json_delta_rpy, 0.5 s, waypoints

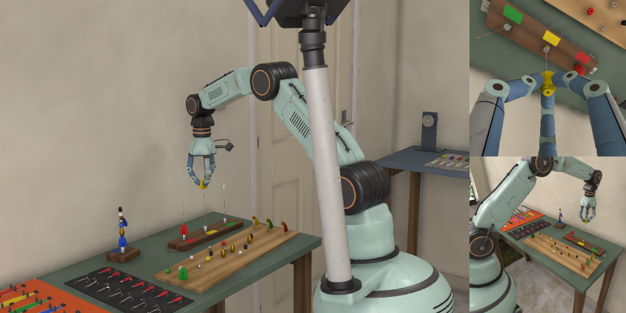R 580 -100 192, -1 1 -100, 0 100 1, 14, tips 0 -14 146, 13 7 147, -14 8 146. Base. Camera -676 1250 679, 62 -75 -22, -77 -63 -2

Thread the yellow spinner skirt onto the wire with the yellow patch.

{"arm": {"position": {"x": 1.0, "y": -1.7, "z": 0.2}, "rotation": {"roll": -0.3, "pitch": -0.3, "yaw": 0.0}, "grip": 0.00, "thumb": {"thumb_x": 0.0, "thumb_y": 6.2, "thumb_z": -2.9}, "index": {"index_x": -9.0, "index_y": -3.0, "index_z": -4.0}, "middle": {"middle_x": 8.0, "middle_y": -6.0, "middle_z": -4.0}}, "base": {"forward": -0.1, "left": 0.0, "turn_left": 0.0}}
